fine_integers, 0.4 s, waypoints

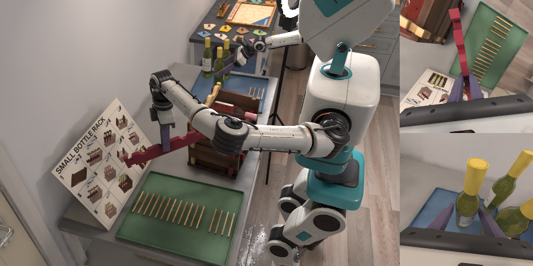R 615 -446 109, 74 18 -64, 24 -97 0, 72. L 567 289 227, -1 10 -99, -62 78 8, 16. Base. Camera 132 1050 1060, 28 -69 -67, -93 -36 -1
61460,-44579,10865,-27387,-3376,-12801,7214,56698,28883,22667,-10193,29424,1531,1557,0,0,0

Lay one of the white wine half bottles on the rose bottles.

61334,-44609,10452,-27410,-3332,-12800,3367,53259,23480,28436,-3295,31319,461,0,1,0,0
